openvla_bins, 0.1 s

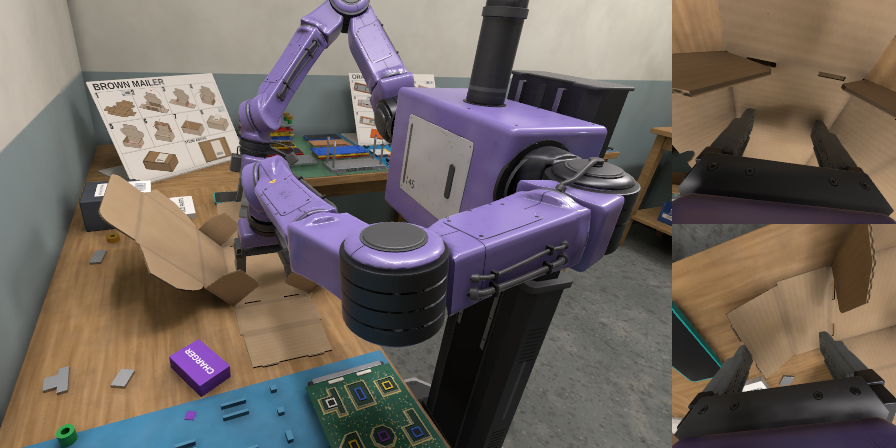R -215 -44 936, -24 92 30, 29 37 -88, 94. L -137 90 770, -16 73 66, -94 10 -34, 80. Base. Camera 455, 6 -89 -45

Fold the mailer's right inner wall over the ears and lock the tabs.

132 124 117 131 131 123 254 128 128 128 128 128 128 217 128 128 128
